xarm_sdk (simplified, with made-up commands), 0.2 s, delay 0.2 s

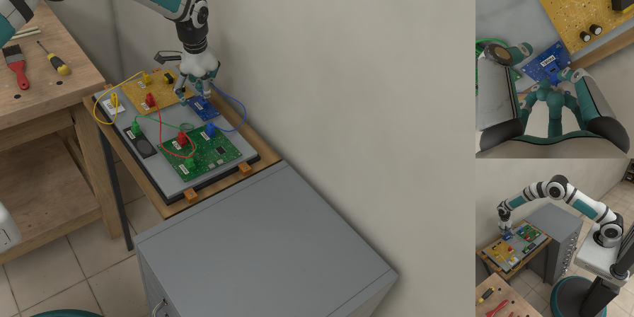R 750 126 85, 16 -2 -99, 98 -13 16, 55, tips 0 -66 147, 16 -1 147, -9 -15 107, 14 -18 84, -15 -4 147. Base. Camera 124 -575 853, 50 44 -74, 71 -70 6
arm.set_servo_cartesian([749.9, 125.8, 84.8, 170.9, 0.0, 82.2])
arm.set_gripper_position(295)
arm.move_thumb(0.0, -65.6, 146.8)
arm.move_index(15.7, -0.7, 147.2)
arm.move_middle(-9.0, -15.0, 107.3)
arm.move_ring(14.2, -18.5, 84.3)
arm.move_little(-15.0, -3.7, 147.3)
base.move(0.0, 0.0, 0.0)

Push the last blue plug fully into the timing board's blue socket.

arm.set_servo_cartesian([739.8, 127.8, 83.5, 167.6, -1.6, 82.0])
arm.set_gripper_position(302)
arm.move_thumb(0.0, -65.7, 146.8)
arm.move_index(1.7, -0.4, 140.3)
arm.move_middle(-12.4, -17.1, 96.2)
arm.move_ring(12.7, -17.2, 93.0)
arm.move_little(-1.1, -2.0, 140.2)
base.move(-0.1, -0.1, 0.0)
